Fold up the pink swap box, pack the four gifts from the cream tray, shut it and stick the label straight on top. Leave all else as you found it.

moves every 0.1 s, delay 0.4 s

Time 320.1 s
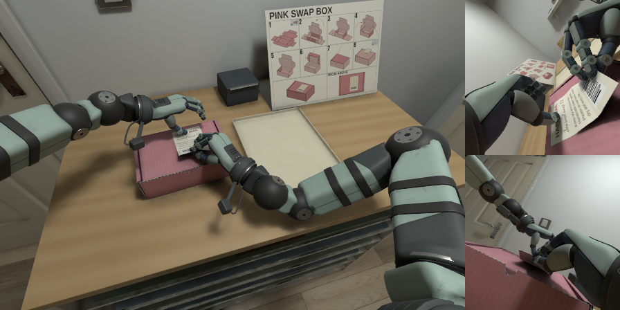C549 R479598341420544540483418555000t513532604i517539604m503542605r490540600e581574316 L476597363544587524425550457049t512490604i518429605m503429605r489429602e408553279 E486549

Rt500497500i500503500m500503500r500503500
Rt500493500i500509500m500508500r500508501 Lt501509500
Rt500490500i500512501m500509500r500509501
Rt500491500r500509501
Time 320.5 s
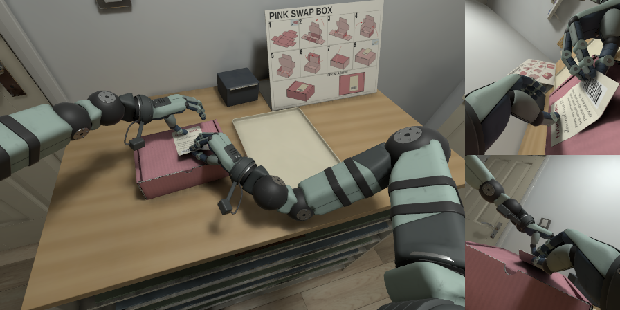C549 R479598341420544540483418555000t513530604i517541605m503543605r490541600e581574316 L476597363544587525425550457049t512491604i518429605m503429605r489429602e408553279 E486549

Rt500493500r500506501 Lt501510499
Rm500502500
hold
Rt501499500
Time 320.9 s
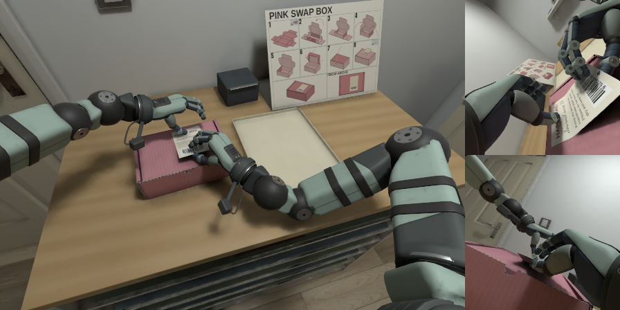C549 R479598341420544540483418555015t512523604i517550605m503551605r490549601e581574316 L476597363544587525425550457049t513491605i518429605m503429605r489429602e408552279 E486549

R500499497t501500500
R502499493t501501500 Lt501510500
R504498489t500504500
R504498487t500505500
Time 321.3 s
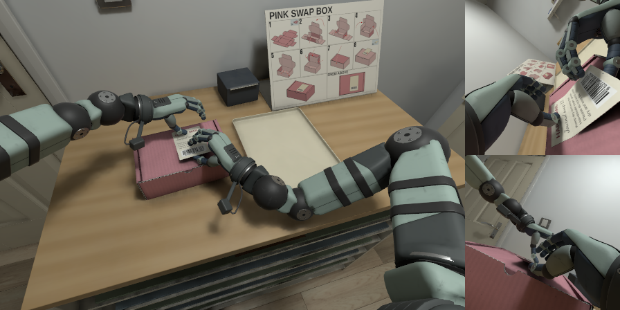C549 R479598341420544540483418555022t512519604i517553606m503554605r490554602e581574316 L476597363544587525425550457050t513491604i518429605m503429605r489429602e408552279 E486549

R503498487500500499500t500505500
R502497491498499496500
R499495495496499493500
R496493499493498489500
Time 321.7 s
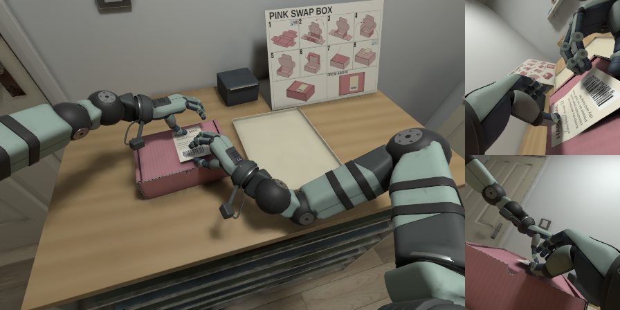C549 R480598338420544540483418555021t513520604i517553606m503554605r490554602e582575315 L476597363544587525425550457050t513492604i518429605m503429605r489429602e408553279 E486549

R494492502491497486500 Lt501509499
R494491505491498484500
R495492507491499484500
R495494511491499485500 Lt501508500
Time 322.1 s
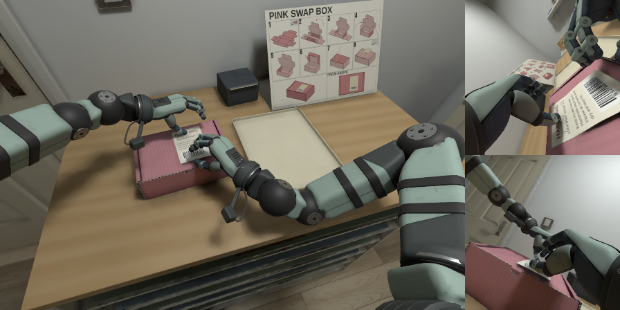C549 R480597334423552537476422558017t513524604i517553606m503554605r490554602e584571314 L476597363544587525425550457051t513492605i518429605m503429605r489429602e408552279 E486549

R494496516492500486500
R491501524495500492500 Lt501507500
R489504530498500497500
R493504521499500499500
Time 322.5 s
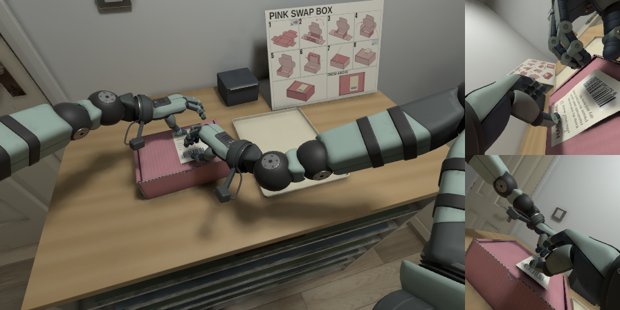C549 R479594337436572527458438566016t513524604i517553606m503554605r490554602e583543307 L476597363544587525425550457050t513492604i518429605m503429605r489429602e408553279 E486549

R497501506
hold
Lt499507499
R500501500
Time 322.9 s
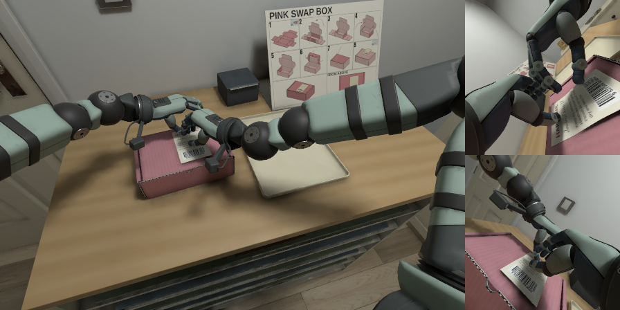C549 R475595348444580522452447570016t513524604i517553606m503554605r490554602e575534305 L476597363544587525425550457050t514492604i518429605m503429605r489429602e408553279 E486549

R499507501
R499512503e498512509 Lt500506500
R499515504 Lt500505500
R499514502
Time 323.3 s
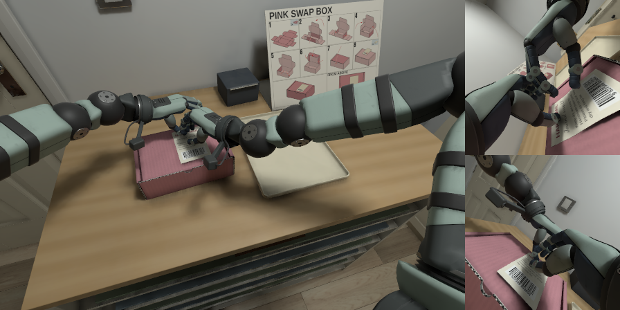C549 R475595349444580522452447570016t513524604i517553606m503554605r490554602e573534306 L476597363544587524425550457050t513492604i518429605m503429605r489429602e408552279 E486549

R502509493 Lt500504500
R505505484
R507503480t499496502 Lt500503500
R507502481t499495502
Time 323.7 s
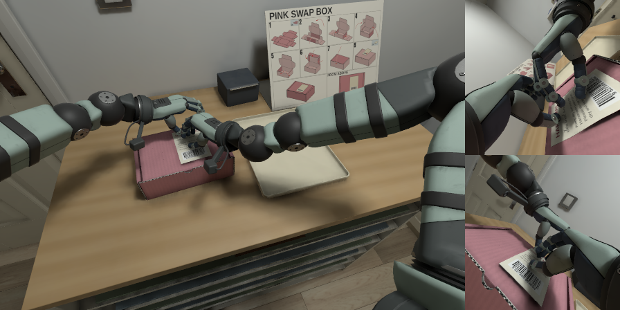C549 R474599350444580522452447570016t513524604i517553606m503554605r490554602e573538309 L476598363544587524425550457051t513492604i518429605m503429605r489429602e408553279 E486549

R505501487t499494502
Rt499493502 Lt500503500
Rt498493501 Lt500503501
Rt498492501 Lt500502501
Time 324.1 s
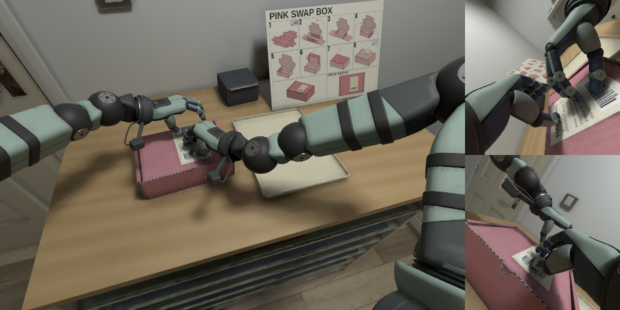C549 R476602344443580522452447570012t513529603i517553606m503554605r490554602e574539309 L476598363544587524425550457050t513491603i518429605m503429605r489429602e408553279 E486549

R501501499 L500502499
R502496500t498491502 L502497500
R505491501 L505492501
R512492504t499493501 L512491504
R518497506t500501500 L519496505t499500500
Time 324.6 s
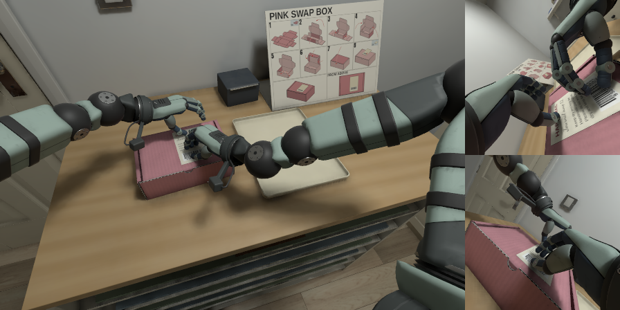C549 R477602342443579522452447570013t513528604i517553606m503554605r490554602e576539308 L476598363544587524425550457049t513491604i518429605m503429605r489429602e408553279 E486549

R515505505t501504499 L516505504t500499500
R507510502t501505499 L507510502
R501508500 L500508500
R498504499t499500500 L498503498
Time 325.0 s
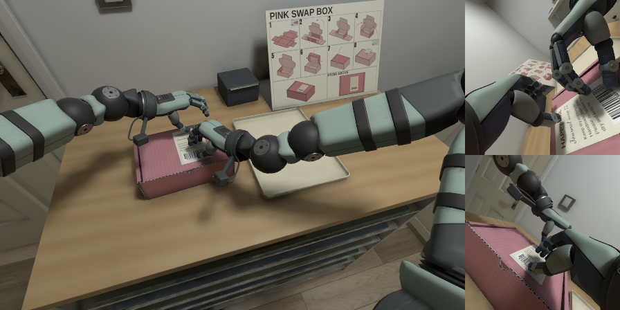C549 R481599343444580522452447570022t511519606i517553606m503554605r490554602e579537306 L480595364544587524425550457051t513493604i518429605m503429605r489429602e410552280 E486549

R496497499 L497497498
R491491497 L492491497t500503500
R477491491t500498500 L478491491
R466497486 L466496486
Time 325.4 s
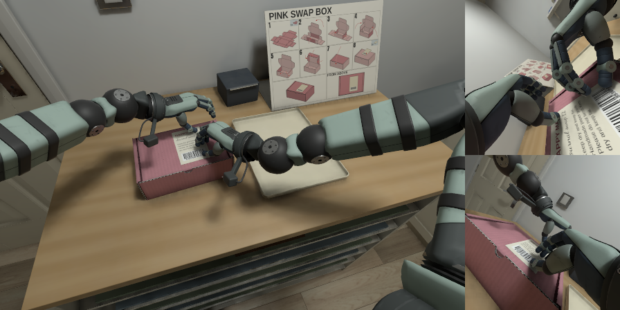C549 R483602345443580522452447570014t513527604i517553606m503554605r490554602e582540306 L483598366544587524425550457048t513490604i518429605m503429605r489429602e412553282 E486549

R472505489 L472504489
R487510495 L487511494
R499508499 L499509498
R503502499
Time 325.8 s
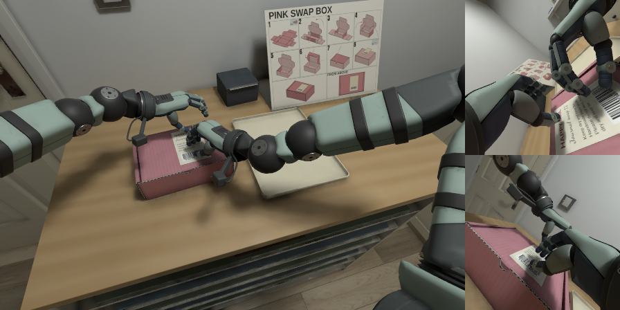C549 R477599342444580521452447570016t512525604i517553606m503554605r490554602e577537305 L476595363543587524425550457050t513492604i518429605m503429605r489429602e409551279 E486549

R505492497t499497501 L502501499
R509481496t498496501e514491489 L502498497
R521475497t499498501e529491483 L502495496t500501501
R534474499e540495478 L503493494
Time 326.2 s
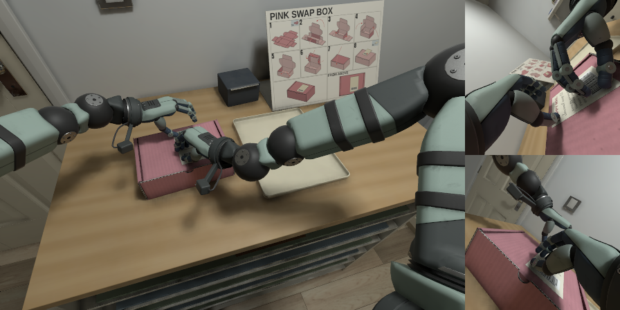C549 R472602341444580522452447570013t514528603i517553606m503554605r490554602e569537309 L471598361544587525425550457050t512491604i518429605m503429605r489429602e405552277 E486549

R542475501t500501500 L507494483
R545478503 L510498473
R546481505 L507505478
R547484507 L503510489
